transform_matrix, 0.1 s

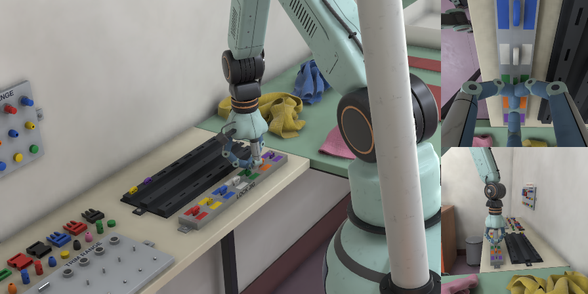R 324 -309 37, 1 0 -100, 69 -72 1, 0, tips 0 -6 132, 5 3 132, -5 3 132. Base. Camera -176 1067 855, 34 -82 -46, -94 -34 -7
matrix: 0.724 0.690 0.006 0.324 0.690 -0.724 -0.002 -0.309 0.003 0.006 -1.000 0.037; gripper: 0.000; thumb: 0.000 -0.006 0.132; index: 0.005 0.003 0.132; middle: -0.005 0.003 0.132
base: 0.000 0.000 0.000

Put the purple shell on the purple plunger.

matrix: 0.724 0.690 0.006 0.324 0.690 -0.724 -0.002 -0.309 0.003 0.006 -1.000 0.040; gripper: 0.010; thumb: 0.000 0.005 0.121; index: -0.011 -0.006 0.115; middle: 0.012 -0.006 0.115
